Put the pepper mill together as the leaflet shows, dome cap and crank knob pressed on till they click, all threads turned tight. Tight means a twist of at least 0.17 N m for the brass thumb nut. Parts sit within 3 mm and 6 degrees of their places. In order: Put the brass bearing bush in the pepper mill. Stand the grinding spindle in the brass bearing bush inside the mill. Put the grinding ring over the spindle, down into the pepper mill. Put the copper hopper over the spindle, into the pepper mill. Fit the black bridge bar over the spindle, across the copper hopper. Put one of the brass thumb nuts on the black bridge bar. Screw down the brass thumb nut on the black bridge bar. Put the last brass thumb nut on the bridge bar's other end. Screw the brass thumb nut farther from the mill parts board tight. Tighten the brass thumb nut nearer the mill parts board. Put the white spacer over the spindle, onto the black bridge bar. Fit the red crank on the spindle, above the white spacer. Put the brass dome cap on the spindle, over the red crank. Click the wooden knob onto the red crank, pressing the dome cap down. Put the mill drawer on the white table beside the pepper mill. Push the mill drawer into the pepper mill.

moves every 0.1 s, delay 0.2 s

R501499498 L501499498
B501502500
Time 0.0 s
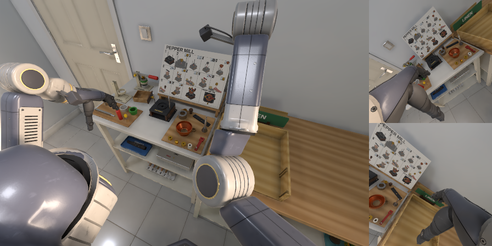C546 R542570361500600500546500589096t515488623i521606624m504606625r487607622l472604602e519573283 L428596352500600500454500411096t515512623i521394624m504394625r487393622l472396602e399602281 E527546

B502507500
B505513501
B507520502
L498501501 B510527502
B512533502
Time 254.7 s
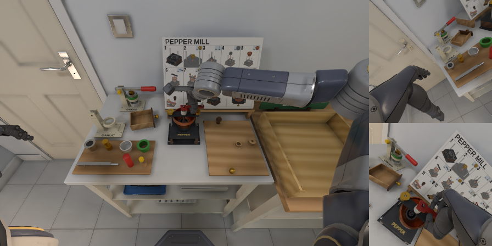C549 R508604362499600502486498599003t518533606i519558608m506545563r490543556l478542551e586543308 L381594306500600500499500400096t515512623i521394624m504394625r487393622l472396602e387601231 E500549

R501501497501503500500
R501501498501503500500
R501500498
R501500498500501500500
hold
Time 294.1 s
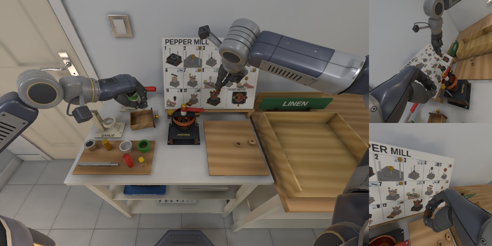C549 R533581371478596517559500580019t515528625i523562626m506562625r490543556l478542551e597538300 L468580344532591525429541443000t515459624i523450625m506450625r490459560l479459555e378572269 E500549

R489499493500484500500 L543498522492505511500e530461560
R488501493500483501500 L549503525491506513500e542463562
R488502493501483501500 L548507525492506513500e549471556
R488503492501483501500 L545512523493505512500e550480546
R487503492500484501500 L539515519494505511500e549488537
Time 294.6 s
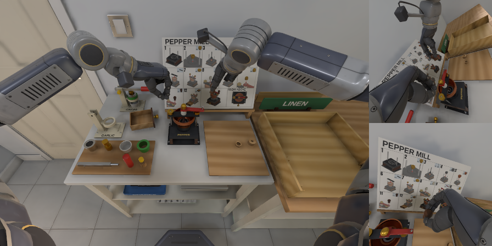C549 R526582367473596509532500595019t515528625i523562626m506562625r490543556l478542551e600542298 L489581355514599508417516446000t515459624i523450625m506450625r490459560l479459555e396553298 E500549

R488505493500484501500 L525516511496504508500e536496524
R489506495501485501500 L510514505497502505500e518502511
R492506496501488500500 L501508501e508502505
R495506497500491500500
R498509498
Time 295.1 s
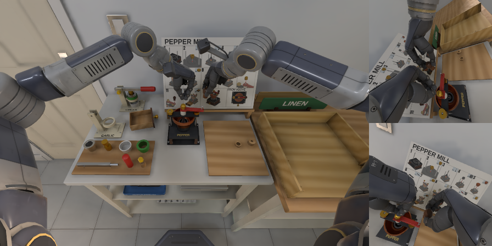C549 R520585364471596501504500600019t515528625i523562626m506562625r490543556l478542551e602548297 L500588361500600499413500450000t515459624i523450625m506450625r490459560l479459555e411550309 E500549

R500510499500499500500 L500499499
R500507499
hold
hold
hold
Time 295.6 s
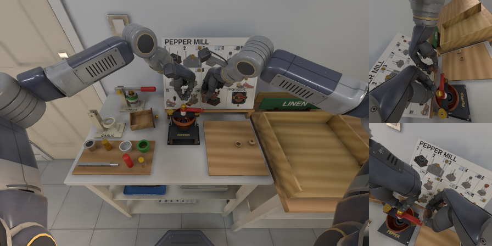C549 R520589364470596500500500600019t515528625i523562626m506562625r490543556l478542551e603551297 L500588361501600499413500450000t515459624i523450625m506450625r490459560l479459555e411550309 E500549

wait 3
R499499499 L499500498
hold
hold
L500499499
hold
L500502499500503500500
L500504499500506500500
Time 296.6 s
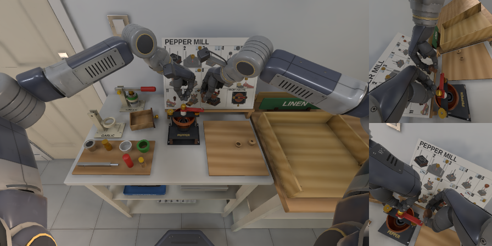C549 R520589364471596500500500600019t515528625i523562626m506562625r490543556l478542551e603551297 L500588361501600499413500450000t515459624i523450625m506450625r490459560l479459555e411550309 E500549

L500505499501506500500
L500505498501506500500
Rt501517495m500496499 L500506498500507500500
L500506498500507500500
L500506499500505500500
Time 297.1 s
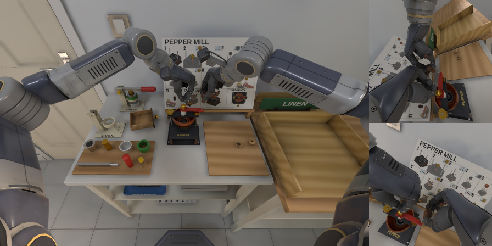C549 R520589364471596500500500600019t515528625i523562626m506562625r490543556l478542551e603551297 L500591360501600500409501459000t515459624i523450625m506450625r490459560l479459555e412554310 E500549

R500499499 L500506499500503500500
L500503499500502500500
hold
hold
L499500498
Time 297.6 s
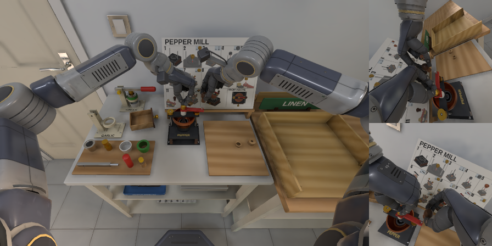C549 R520589364471596500500500600019t514528624i523562626m506562626r490543556l478542551e603551297 L500594360501600500406500466000t515459624i523450625m506450625r490459560l479459555e413557310 E500549

L499503499
L500505499
L500508499t501494498i499505498m500503499r500500501
L500510499i499506498m500504499
L499513499
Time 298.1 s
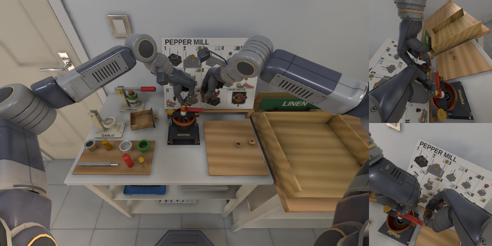C548 R520589364471596500500500600019t514528624i523562626m506562626r490543556l478542551e603551298 L500594361501600500406501466000t515459624i523450625m506450624r490459560l479459555e412557311 E500549

L499516499t501493498
Rt503516495m500495498 L499517499
hold
L499518499
hold
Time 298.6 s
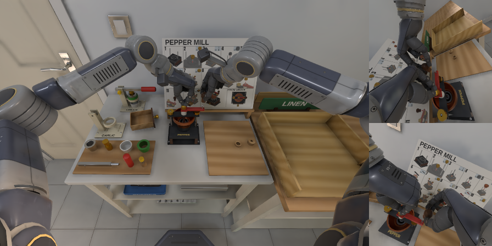C548 R520589365471596500500500600019t514529624i523562626m506562626r490543556l478542551e603551299 L501594362502600501406502466000t515460624i524452625m506451624r490459561l479459555e413558312 E500549

hold
R499500496502500499500e501494498
R498501491503500498500 L499519498
R498502490503500497500
R498503492503500498500
R499504496
